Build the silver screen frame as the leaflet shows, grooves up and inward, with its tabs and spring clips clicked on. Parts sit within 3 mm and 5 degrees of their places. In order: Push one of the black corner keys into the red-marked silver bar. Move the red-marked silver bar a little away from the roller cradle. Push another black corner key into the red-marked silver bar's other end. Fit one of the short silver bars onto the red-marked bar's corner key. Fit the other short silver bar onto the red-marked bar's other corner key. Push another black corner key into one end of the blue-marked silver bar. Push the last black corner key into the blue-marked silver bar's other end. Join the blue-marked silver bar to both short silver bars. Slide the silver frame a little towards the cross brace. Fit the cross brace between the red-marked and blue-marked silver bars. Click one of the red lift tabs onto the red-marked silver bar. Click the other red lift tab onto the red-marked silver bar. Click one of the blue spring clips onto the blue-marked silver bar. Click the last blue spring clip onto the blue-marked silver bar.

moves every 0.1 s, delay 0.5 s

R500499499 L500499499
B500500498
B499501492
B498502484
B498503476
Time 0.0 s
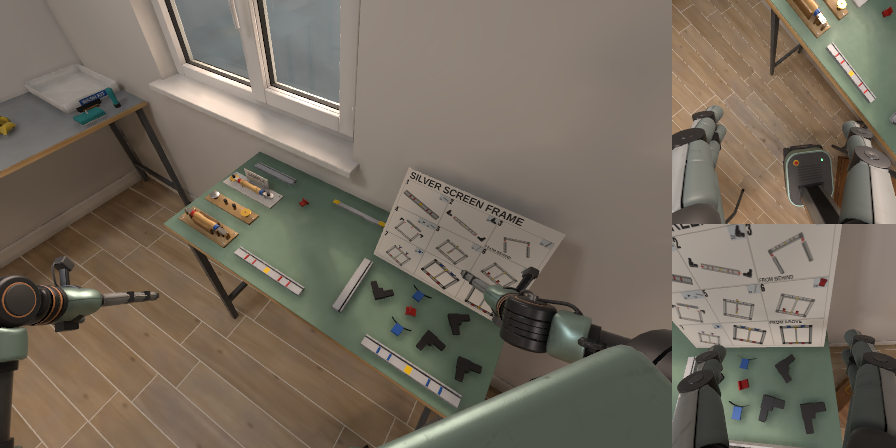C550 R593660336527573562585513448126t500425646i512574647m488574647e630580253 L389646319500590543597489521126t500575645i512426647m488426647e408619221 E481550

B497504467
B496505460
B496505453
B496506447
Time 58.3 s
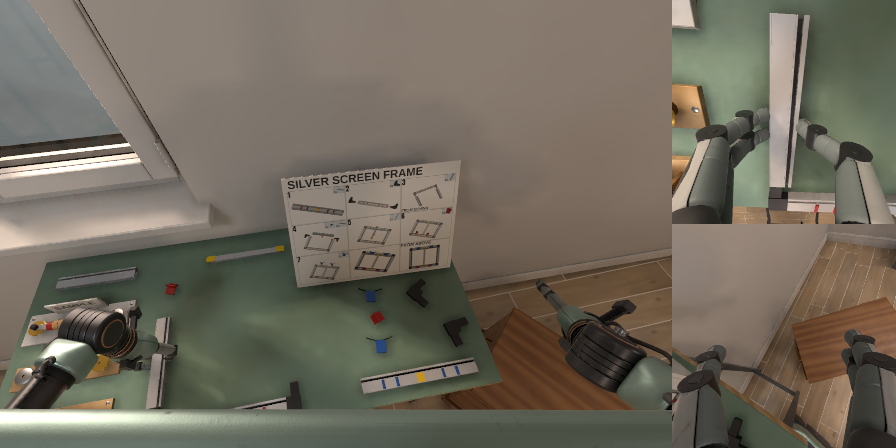C556 R623657302546573550563513423126t500425646i512574647m488574647e631578212 L399691286500600500598500519026t500521645i512479646m488479646e392604212 E500556

L501500492
L500500493
L500500496
hold
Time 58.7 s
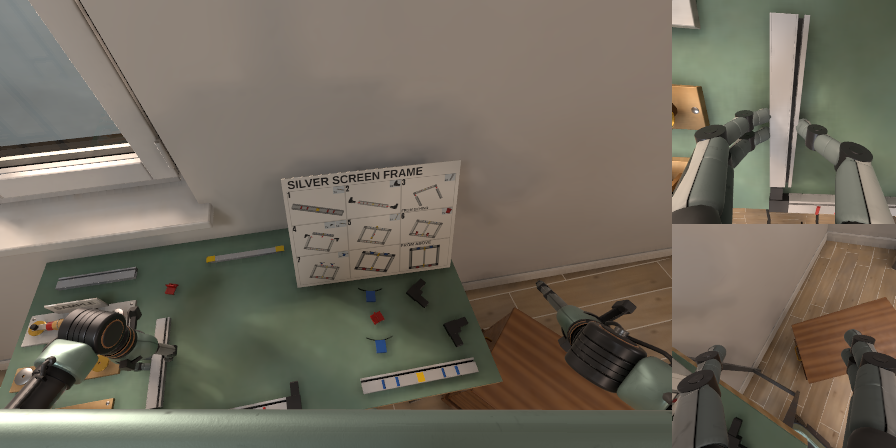C556 R623657302546573550563513423126t500425646i512574647m488574647e631578212 L399692285500600500598500519026t500521645i512479646m488479646e392604212 E500556

hold
hold
hold
L501500496
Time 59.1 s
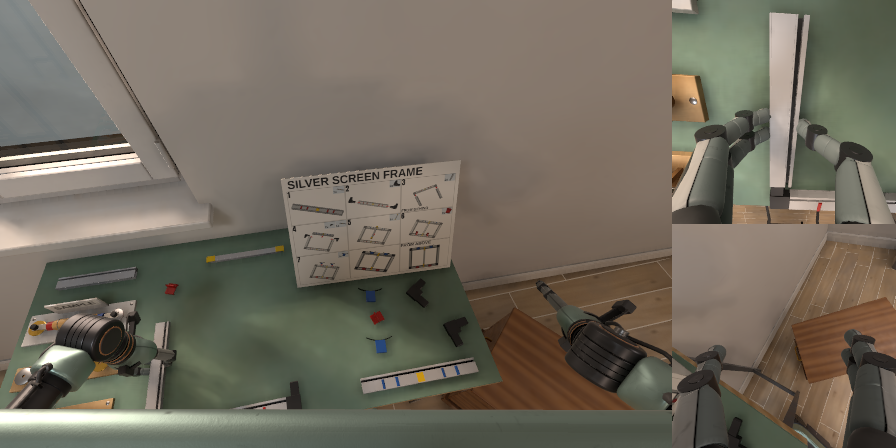C556 R623657302546573550563513423126t500425646i512574647m488574647e631578212 L399692283500600500598500519026t500521645i512479646m488479646e391602210 E500556

L501500493
L501500491
L502500489
L502500490
L501500493
L500501496
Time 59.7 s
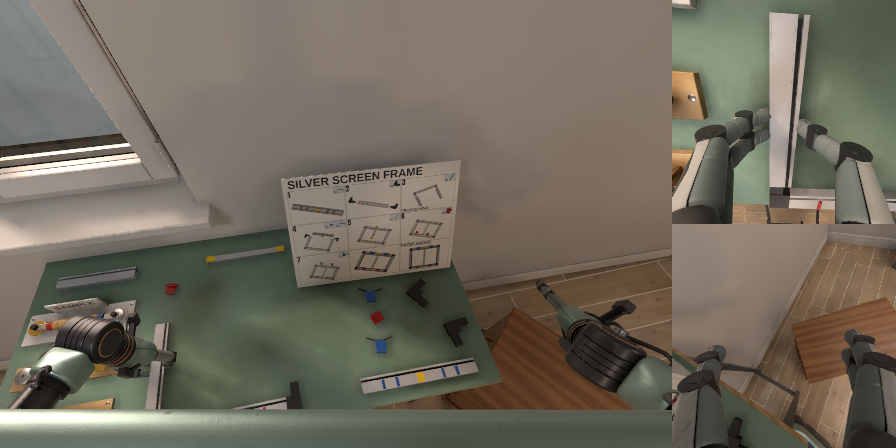C556 R623657302546573550563513423126t500425646i512574647m488574647e631578212 L400692281500600500598500519026t500521645i512479646m488479646e391601209 E500556

hold
hold
hold
hold
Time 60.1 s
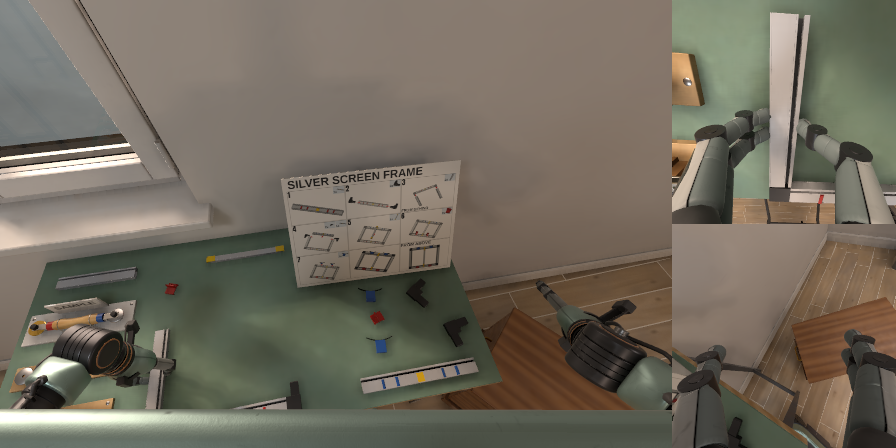C556 R623657302546573550563513423126t500425646i512574647m488574647e631578212 L400692278500600500598500519026t500521645i512479646m488479646e390600207 E500556

L499500499t500493498i500506499m500506499
Lt500499500i500501500m500501500
L500499500t500501500i500498500m500498500
L500498500t500503500i500497500m500497500
L500494500t500504500i500496500m500496500
L499488501500502500500t500508500i500493500m500493500
L497481507502510501500i500495500
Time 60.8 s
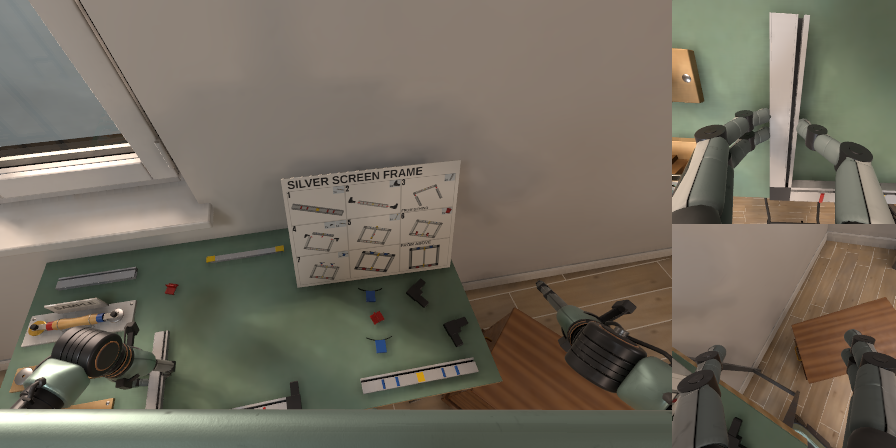C556 R623657302546573550563513423126t500425646i512574647m488574647e631578212 L400692277500600500598500519027t500522645i512478646m488479646e389599207 E500556

L494477515504519502500i500496500
L491479520505525503500
L490483523505529504500
L490487524505530506500
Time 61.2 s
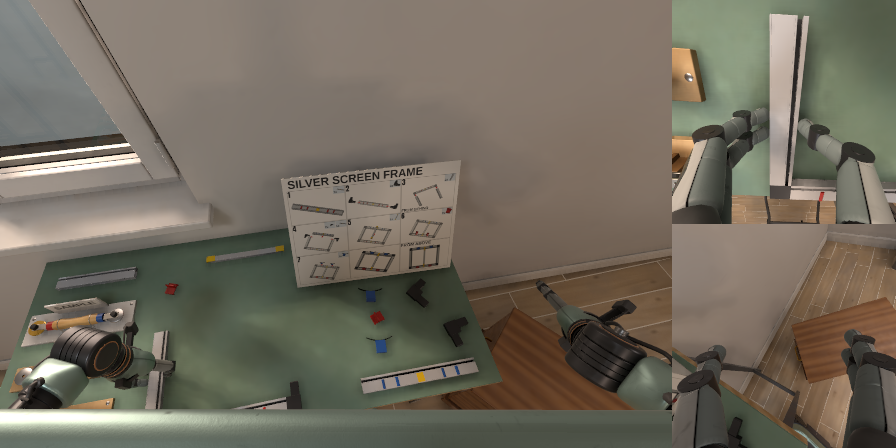C556 R623657302546573550563513423126t500425646i512574647m488574647e631578212 L400691277500600500598500519032t500525646i512476646m488476647e389598207 E500556

L490488524505530506500
L490490523504530507500
L490492523504530508500
L490494522503529508500
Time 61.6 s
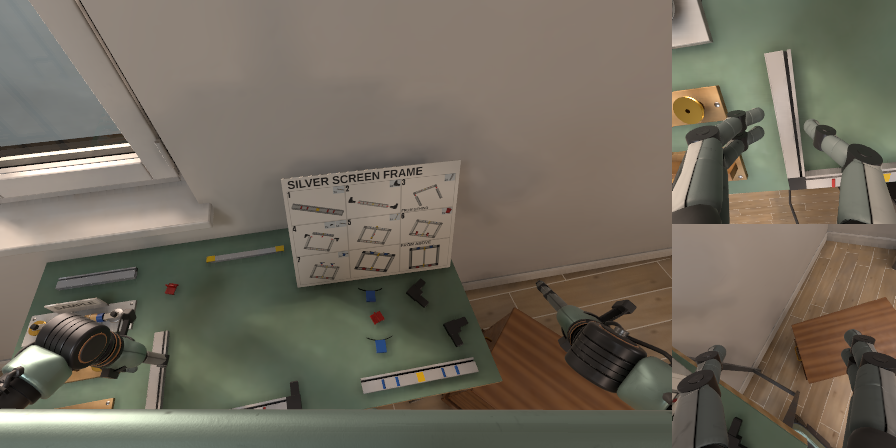C556 R623657302546573550563513423126t500425646i512574647m488574647e631578212 L397681284497600506599504489045t500531646i512470646m488470647e380590212 E500556

L490496521503527508500
L494498514502518505500
L498499506501508503500
L499499501501503501500
